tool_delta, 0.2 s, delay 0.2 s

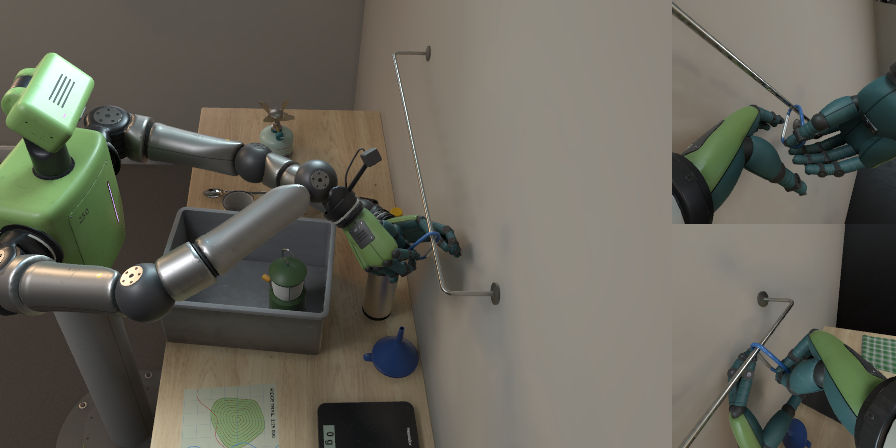R 193 845 722, 74 64 23, 26 5 -97, 0, tips 13 39 124, 17 48 125, 3 52 126, -12 47 122, -28 49 109. L 208 859 721, 14 -1 -99, -75 66 -11, 96, tips 15 12 123, 21 -103 125, 4 -107 125, -13 -107 122, -28 -105 102. Camera 1332, 5 73 68, 100 -6 0

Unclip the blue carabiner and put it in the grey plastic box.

R499500501500500500500t503522491i502488495m501492496r500500500l500500500 L513514515500500500500t500500500i500496499r500500500l500500500
